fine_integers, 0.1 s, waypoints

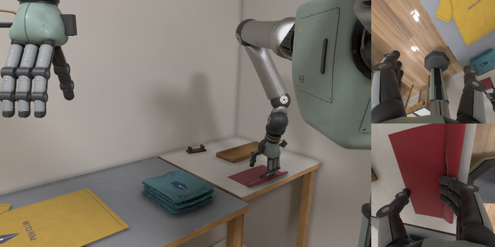R 91 -571 27, 15 -19 -97, -61 75 -25, 60, tips 0 -57 145, 23 21 146, 0 21 146, -23 21 147. L 604 125 440, 0 0 -100, 0 -100 0, 126, tips 0 76 145, 23 -74 147, 0 -74 147, -23 -74 147. Base. Camera 354 606 521, 5 -97 -24, -100 -5 0
9094,-57127,2722,-10209,28644,-3612,6038,0,-5728,14489,2303,2067,14624,0,2080,14627,-2303,2063,14655,60353,12502,43957,-31396,-1,22,12610,0,7574,14486,2303,-7405,14655,0,-7405,14655,-2303,-7405,14655,0,0,0

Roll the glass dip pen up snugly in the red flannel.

9039,-57104,2727,-10232,28719,-3397,6103,0,-5619,14507,2303,2136,14617,0,2107,14636,-2303,2090,14663,60307,12474,43972,-31408,-3,6,12610,0,7574,14486,2303,-7405,14655,0,-7405,14655,-2303,-7405,14655,6,21,7
